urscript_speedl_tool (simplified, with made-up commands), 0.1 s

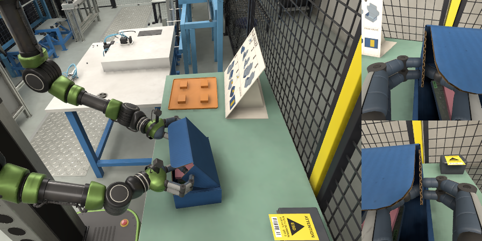R -24 648 499, 98 20 10, 10 -1 -99, 0, tips 0 -7 128, 12 9 130, -12 8 129. L -40 647 715, 98 20 4, 4 2 -100, 0, tips 0 8 127, 12 -7 129, -12 -7 128. Base. Camera 788, -6 64 77, 100 10 0

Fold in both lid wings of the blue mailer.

right: speedl(in_tool([-0.036, 0.007, -0.015, 0.02, 0.35, -0.02]), a=5)
right: rq_move(255)
right: set_thumb([0.000, 0.000, 0.000])
right: set_index([0.000, 0.000, 0.000])
right: set_middle([0.000, 0.000, 0.000])
left: speedl(in_tool([-0.035, -0.001, -0.020, 0.04, 0.35, 0.00]), a=5)
left: rq_move(255)
left: set_thumb([0.000, 0.000, 0.000])
left: set_index([0.000, 0.000, 0.000])
left: set_middle([0.000, 0.000, 0.000])
set_base([0.000, 0.000, 0.00])
